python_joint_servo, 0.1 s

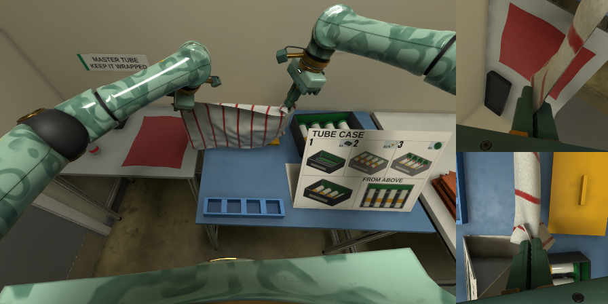R joints 91 40 -94 76 125 -92 -36, 550 -234 296, 3 19 -98, 99 13 6, 2. L joints 73 10 -73 73 82 -129 14, 582 115 281, 37 37 -85, -92 1 -40, 2. Torso joints 472. Base. Camera 102 -6 679, 58 -5 -81, -8 -100 0
right.servo_j([1.587, 0.690, -1.638, 1.318, 2.189, -1.611, -0.621])
right.gripper.move(0.002)
left.servo_j([1.268, 0.178, -1.273, 1.278, 1.433, -2.252, 0.244])
left.gripper.move(0.002)
torso.move(0.472)
base.move(0.000, 0.000, 0.000)

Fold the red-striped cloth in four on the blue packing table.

right.servo_j([1.577, 0.712, -1.695, 1.449, 2.101, -1.582, -0.469])
right.gripper.move(0.000)
left.servo_j([1.220, 0.215, -1.292, 1.365, 1.476, -2.299, 0.321])
left.gripper.move(0.000)
